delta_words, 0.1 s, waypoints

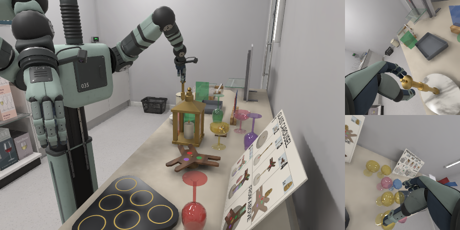R -215 165 393, -1 100 0, 46 0 -89, 81, tips 13 -10 103, 18 89 104, 3 90 105, -11 90 102. L 56 257 1323, 1 100 0, -6 0 -100, 38, tips 13 -14 104, 20 -64 105, 6 -64 106, -8 -34 55. Base. Camera 513, 0 33 94, 100 1 0

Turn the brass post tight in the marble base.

R up 1 away 1 tipaway 0 L away 1 ccw 26 close 1t500500500i500500500m500500500r500500500 B500500500
